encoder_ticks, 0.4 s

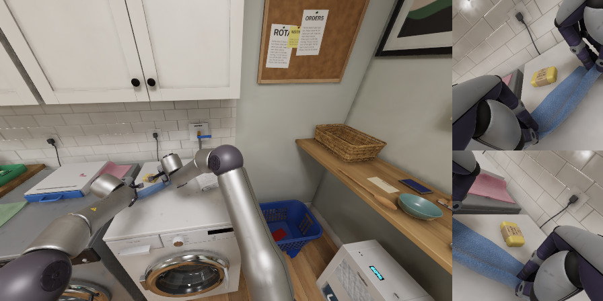R joints 2 39 95 -103 18 93, 704 -267 61, 16 -2 -99, 98 -14 16, 2, tips 17 38 137, 23 55 138, 6 59 138, -12 53 134. L joints -30 64 62 -54 25 47, 719 -112 61, 15 -6 -99, -93 34 -16, 0, tips 16 -42 137, 23 -55 138, 6 -56 138, -12 -52 134. Camera 34 -64 619, 61 -61 -51, -70 -71 0
2070,2495,3134,876,2258,3109,2,17,38,137,23,55,138,6,59,138,-12,53,134,1705,2780,2753,1431,2333,2582,0,16,-42,137,23,-55,138,6,-56,138,-12,-52,134

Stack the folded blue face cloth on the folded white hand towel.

2029,2459,3081,1144,2291,2856,0,20,71,123,21,34,128,5,47,132,-12,53,134,1673,2772,2655,1548,2399,2457,0,21,-76,122,21,-35,129,5,-48,133,-12,-53,134
